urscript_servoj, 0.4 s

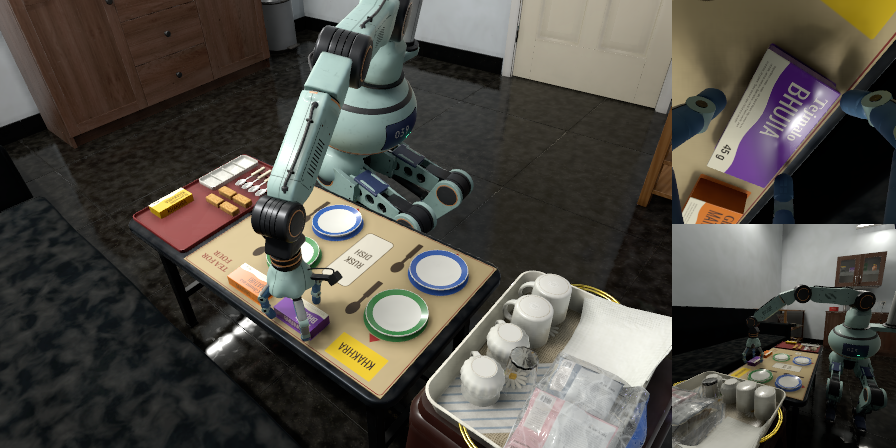R joints 67 74 48 17 52 13, 225 -628 459, 1 0 -100, 2 -100 0, 96, tips 0 -57 147, 48 28 147, -48 27 147. Torso joints 23. Base. Camera 798 -1058 1240, -56 56 -62, 75 66 -8
servoj([1.1661, 1.3000, 0.8424, 0.2900, 0.9156, 0.2205])
rq_move(83)
set_thumb([0.000, -0.057, 0.147])
set_index([0.048, 0.028, 0.147])
set_middle([-0.048, 0.027, 0.147])
set_torso([0.023])
set_base([0.000, 0.000, 0.0000])

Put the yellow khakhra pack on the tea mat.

servoj([1.2213, 1.1846, 1.0202, 0.3101, 0.8684, 0.0580])
rq_move(82)
set_index([0.049, 0.029, 0.146])
set_middle([-0.049, 0.028, 0.146])
set_base([0.000, 0.000, 0.0003])
